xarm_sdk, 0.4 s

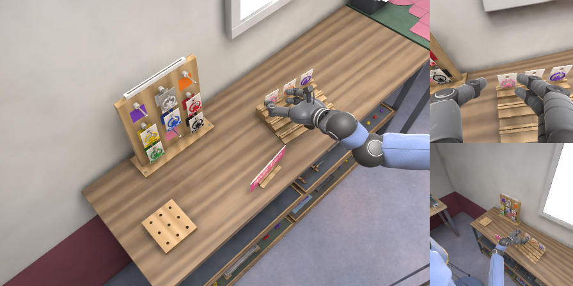R 676 -406 147, 84 -29 -46, -40 -90 -17, 59, tips 0 -41 177, 15 40 178, -15 39 178. Base. Camera 340 300 1069, 37 -41 -83, -79 -61 -5
arm.set_servo_cartesian([676.2, -405.6, 146.8, -159.2, -60.6, -42.4])
arm.set_gripper_position(329)
arm.move_thumb(0.0, -41.5, 176.7)
arm.move_index(15.2, 40.4, 178.2)
arm.move_middle(-15.2, 39.4, 177.8)
base.move(0.0, 0.0, 0.0)

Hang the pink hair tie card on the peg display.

arm.set_servo_cartesian([674.9, -422.2, 140.3, -159.4, -60.5, -42.4])
arm.set_gripper_position(331)
arm.move_thumb(0.0, -41.7, 176.8)
arm.move_index(15.2, 40.6, 178.3)
arm.move_middle(-15.2, 39.7, 177.8)
base.move(0.0, -0.1, 0.0)
